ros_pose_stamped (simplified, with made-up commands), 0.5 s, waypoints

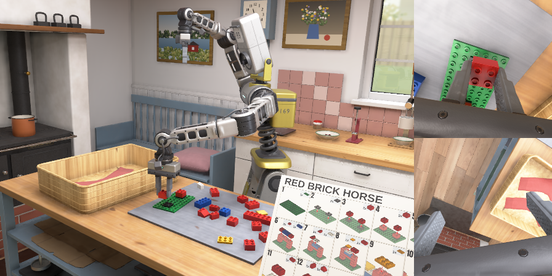R 399 -63 536, 0 0 -100, 0 100 0, 110. L 466 471 75, 0 0 -100, 91 -40 0, 30. Base. Camera 393 1793 618, -6 -97 -24, -100 5 3
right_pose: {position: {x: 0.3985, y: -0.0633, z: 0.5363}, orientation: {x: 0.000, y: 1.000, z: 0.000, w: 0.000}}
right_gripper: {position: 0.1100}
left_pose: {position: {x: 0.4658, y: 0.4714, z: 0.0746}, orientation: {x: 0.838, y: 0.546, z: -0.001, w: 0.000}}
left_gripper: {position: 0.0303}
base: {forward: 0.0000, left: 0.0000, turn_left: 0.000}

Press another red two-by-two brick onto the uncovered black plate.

right_pose: {position: {x: 0.3986, y: -0.0634, z: 0.5362}, orientation: {x: 0.000, y: 1.000, z: 0.001, w: 0.001}}
left_pose: {position: {x: 0.4518, y: 0.4573, z: 0.0690}, orientation: {x: 0.865, y: 0.501, z: 0.000, w: 0.000}}
left_gripper: {position: 0.0208}
base: {forward: -0.0002, left: -0.0001, turn_left: 0.000}
